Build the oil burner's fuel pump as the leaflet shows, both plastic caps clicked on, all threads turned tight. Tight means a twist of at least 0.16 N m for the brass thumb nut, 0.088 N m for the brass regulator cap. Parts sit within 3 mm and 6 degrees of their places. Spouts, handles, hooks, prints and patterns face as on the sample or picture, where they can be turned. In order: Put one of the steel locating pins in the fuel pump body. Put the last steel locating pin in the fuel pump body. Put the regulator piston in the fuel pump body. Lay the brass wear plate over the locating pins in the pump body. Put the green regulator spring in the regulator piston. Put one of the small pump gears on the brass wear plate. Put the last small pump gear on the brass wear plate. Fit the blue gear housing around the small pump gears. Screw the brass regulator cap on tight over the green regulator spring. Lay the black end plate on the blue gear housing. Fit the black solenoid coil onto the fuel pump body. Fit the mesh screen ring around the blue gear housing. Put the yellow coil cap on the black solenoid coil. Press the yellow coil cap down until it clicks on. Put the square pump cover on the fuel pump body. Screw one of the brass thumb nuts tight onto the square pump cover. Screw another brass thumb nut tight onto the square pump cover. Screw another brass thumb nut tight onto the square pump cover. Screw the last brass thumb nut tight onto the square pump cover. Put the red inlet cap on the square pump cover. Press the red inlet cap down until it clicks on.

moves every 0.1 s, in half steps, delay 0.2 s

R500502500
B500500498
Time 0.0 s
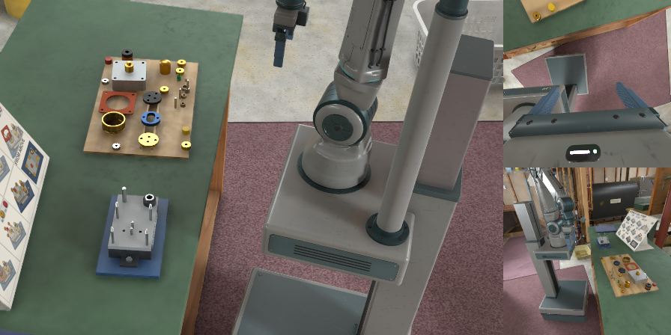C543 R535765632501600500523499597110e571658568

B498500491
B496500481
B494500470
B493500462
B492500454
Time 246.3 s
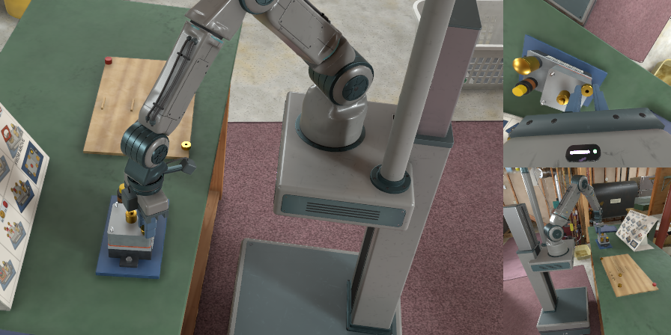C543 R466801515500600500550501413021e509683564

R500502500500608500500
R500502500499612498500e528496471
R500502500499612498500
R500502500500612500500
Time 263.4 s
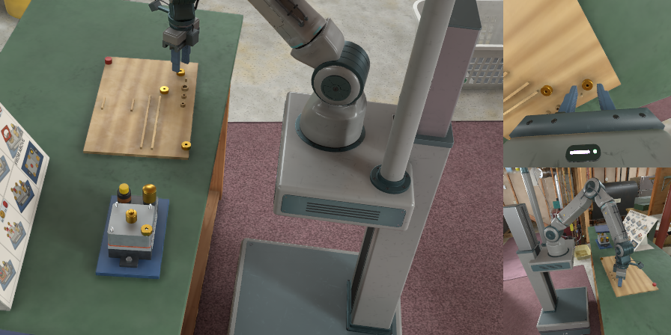C543 R471816678501600500546500589037e494694621

R500516500503500501500
hold
R500504500500500500500
hold
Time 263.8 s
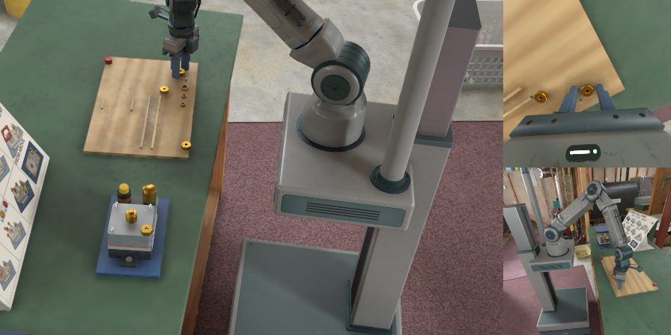C543 R471821679501600501546499589037e492697623

hold
hold
R500502500500500500463
hold
hold
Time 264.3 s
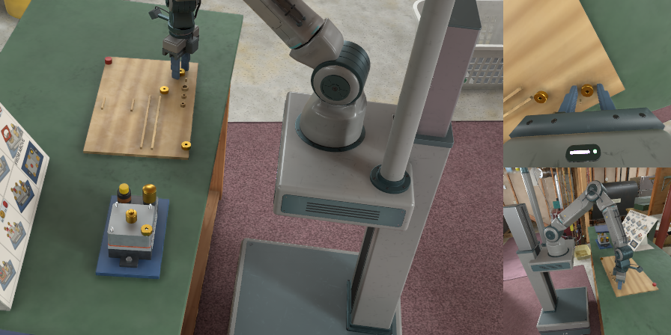C543 R471821679501600500546499589037e492697624

hold
R502500499
R502490499
R499476498
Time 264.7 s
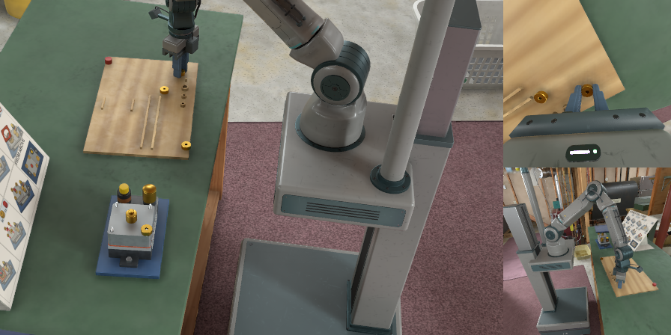C543 R471821679501600500546499589021e492697624

R497468486500492500500
R495466468500484500500
R492470443500474500500
R489472423500466500500
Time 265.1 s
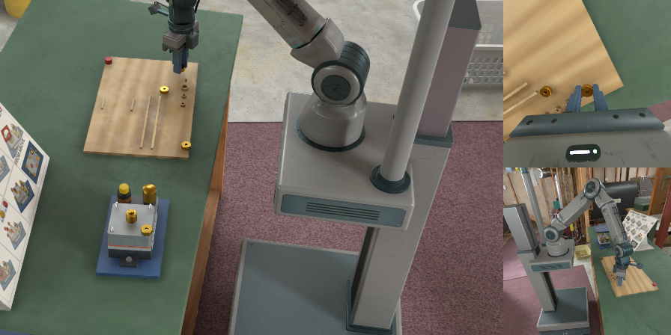C543 R471816677501600500543499590021e494694622

R487476411500462500500e524460442
R486478409500460500500
R486482407500460500500
R486482407499460498500
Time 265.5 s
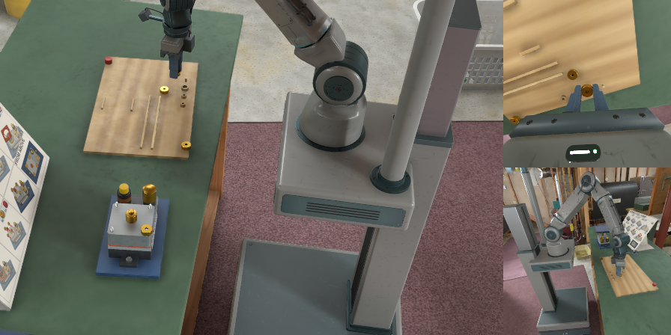C543 R469810661500600501521499598021e498686613

R486482407499460498500
R487484407500460500500
R487484407498462501500
R487486407498462501500e526480454
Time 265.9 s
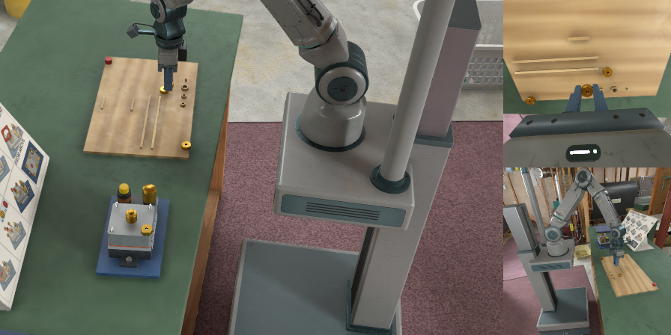C543 R466806643501600501492499600021e503680602

R486486407500460500500
R486486407500460500500
R486486407500460500500
R486488407499460498500
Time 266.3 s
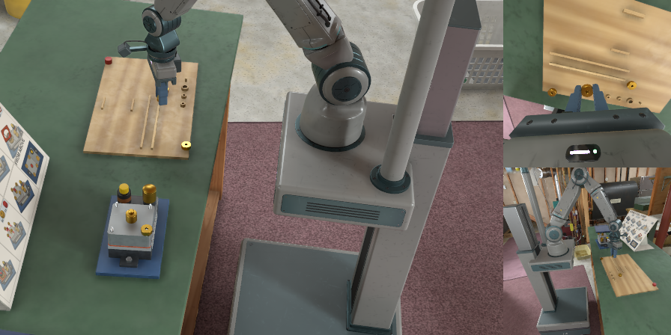C543 R463802623500600501465499594021e508676593

R486488407499460498500
R485488405500462500500
R486488407498462501500
R487490407498460501500
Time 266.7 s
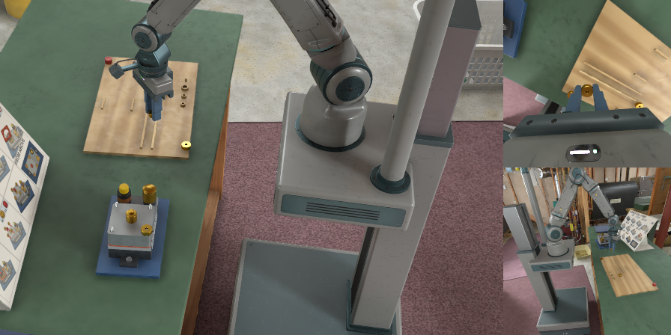C543 R460799605501600501440500580021e512674586

R486490407500460500500
R486490407500460500500e512500464
R485490405500460500500
R486492407500460500500
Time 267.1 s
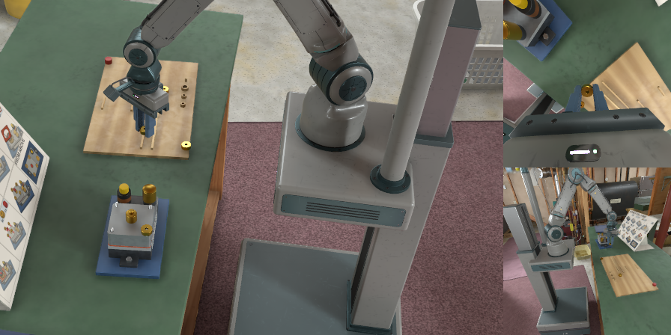C543 R457797585500600501420500561021e515673580

R487492407500462500500
R486492407498462501500
R485492405498460501500
R486494407500460500500
